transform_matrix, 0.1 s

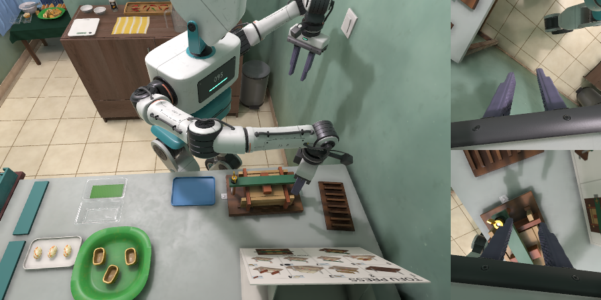R 570 -79 958, 0 0 -100, 18 -98 0, 49. L 341 240 1111, 0 0 -100, -100 2 0, 41. Base. Camera 635 -566 1712, -37 47 -80, 77 64 2
right matrix: 0.984 0.177 0.002 0.570 0.177 -0.984 0.001 -0.079 0.002 0.000 -1.000 0.958; gripper: 0.049
left matrix: -0.019 -1.000 0.000 0.341 -1.000 0.019 0.000 0.240 0.000 0.000 -1.000 1.111; gripper: 0.041
base: 0.000 0.000 0.000

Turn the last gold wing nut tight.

right matrix: 0.974 0.228 -0.006 0.539 0.228 -0.974 0.000 -0.073 -0.006 -0.002 -1.000 0.958; gripper: 0.050
left matrix: -0.019 -1.000 0.001 0.340 -1.000 0.019 0.002 0.240 -0.002 -0.001 -1.000 1.111
base: 0.000 0.000 0.001
